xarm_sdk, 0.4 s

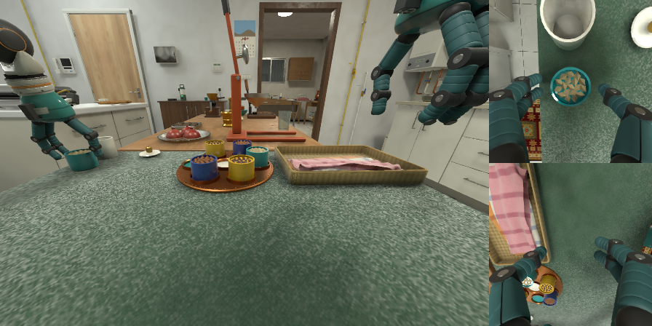R 424 -217 168, 0 0 -100, -100 -1 0, 71, tips 0 -45 145, 12 44 146, -12 44 147. L 602 435 46, 23 -1 -97, -1 -100 0, 83, tips 0 51 146, 12 -49 147, -12 -50 147. Base. Head 0 22. Camera 190 0 181, 93 0 -38, 0 -100 0
right.set_servo_cartesian([423.9, -217.1, 168.0, -179.8, -0.2, -89.7])
right.set_gripper_position(481)
right.move_thumb(0.0, -44.8, 145.4)
right.move_index(11.5, 43.6, 146.4)
right.move_middle(-11.5, 43.7, 146.5)
left.set_servo_cartesian([602.0, 435.2, 46.1, 179.8, -13.4, -0.6])
left.set_gripper_position(562)
left.move_thumb(0.0, 50.9, 145.6)
left.move_index(11.5, -49.3, 146.9)
left.move_middle(-11.5, -49.9, 146.7)
base.move(0.0, 0.0, 0.0)
head.move(-0.1, 22.0)

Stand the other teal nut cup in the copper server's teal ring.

right.set_gripper_position(484)
right.move_thumb(0.0, -45.1, 145.4)
right.move_index(11.5, 43.9, 146.4)
right.move_middle(-11.5, 44.0, 146.5)
left.set_servo_cartesian([602.0, 435.2, 34.9, 179.8, -13.5, -0.6])
left.set_gripper_position(564)
left.move_thumb(0.0, 50.7, 145.5)
left.move_index(11.5, -49.7, 146.9)
left.move_middle(-11.5, -50.3, 146.7)
base.move(0.0, -0.1, 0.0)
head.move(0.0, 21.9)
